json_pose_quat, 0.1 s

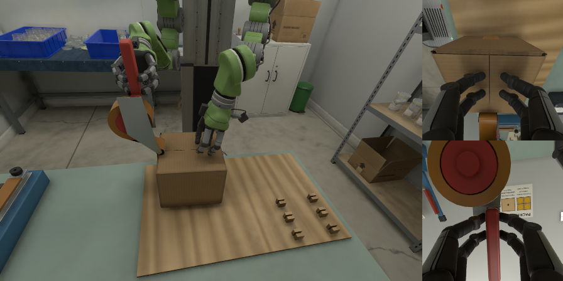R 568 -252 1159, 98 2 -21, -1 100 6, 15, tips 18 -16 145, 18 16 146, -18 16 146, -18 -15 146. L 577 -79 968, 0 -26 -97, 100 0 0, 25, tips 18 21 147, 18 -20 146, -18 -21 147, -18 21 147. Base. Camera 1043 -148 1365, -77 15 -62, 13 99 7
{"right": {"position": [0.568, -0.252, 1.159], "rotation": [0.629, 0.017, 0.776, 0.026], "gripper": 0.015, "thumb": [0.018, -0.016, 0.145], "index": [0.018, 0.016, 0.146], "middle": [-0.018, 0.016, 0.146], "ring": [-0.018, -0.015, 0.146]}, "left": {"position": [0.577, -0.079, 0.968], "rotation": [0.092, 0.701, 0.701, -0.091], "gripper": 0.025, "thumb": [0.018, 0.021, 0.147], "index": [0.018, -0.020, 0.146], "middle": [-0.018, -0.021, 0.147], "ring": [-0.018, 0.021, 0.147]}, "base": [0.000, 0.000, 0.000]}

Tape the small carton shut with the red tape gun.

{"right": {"position": [0.569, -0.236, 1.158], "rotation": [0.628, -0.010, 0.778, -0.005], "gripper": 0.001, "thumb": [0.018, 0.010, 0.132], "index": [0.017, -0.020, 0.125], "middle": [-0.019, -0.020, 0.126], "ring": [-0.019, 0.020, 0.126]}, "left": {"position": [0.577, -0.077, 0.965], "rotation": [0.094, 0.701, 0.701, -0.091], "gripper": 0.035, "thumb": [0.018, 0.023, 0.147], "index": [0.018, -0.027, 0.149]}}
